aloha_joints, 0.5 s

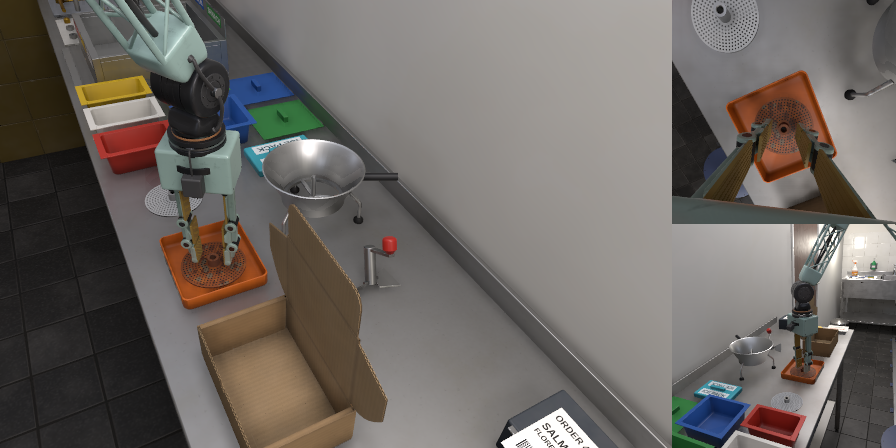R joints -31 40 112 0 29 -27, 642 367 44, 0 0 -100, 85 -53 0, 48. Torso joints 156. Camera 473 -367 753, 39 65 -66, 88 -47 5
[-0.540, 0.694, 1.949, 0.002, 0.502, -0.478, 0.27, 0.156]

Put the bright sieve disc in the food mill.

[-0.624, 0.668, 1.843, 0.003, 0.636, -0.394, 0.27, 0.156]
